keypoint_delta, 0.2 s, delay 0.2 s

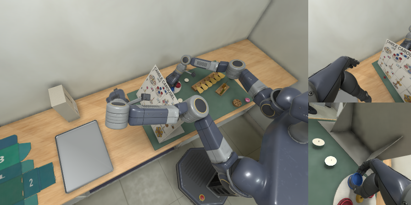R 169 928 682, 0 100 0, -77 0 -64, 36, tips 15 22 124, 23 73 125, 6 72 125, -10 43 56, -22 42 51. L -101 594 341, 14 97 18, 45 10 -89, 96, tips 15 12 123, 21 -106 124, 4 -106 125, -13 -107 122, -28 -104 102. Base. Camera 981, 3 86 51, 100 -4 0

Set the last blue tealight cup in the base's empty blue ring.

R500503502489499490512500509t501510498i499494499m500495499r500500500l500500500 L500500500 B500500500
